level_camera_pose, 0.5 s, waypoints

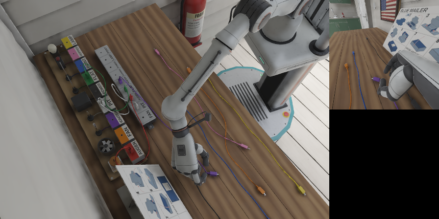R 157 1080 293, 55 83 -13, -21 -1 -98, 10, tips 24 45 154, 25 89 157, 9 62 105, -14 57 94, -31 55 84. Base. Camera 1119, 0 89 46, 100 0 0
R539770323555583487479499402010t500500500i500500500m500500500r500500500l500500500 B500500500

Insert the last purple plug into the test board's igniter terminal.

R547781322555583490483499401010t500500501
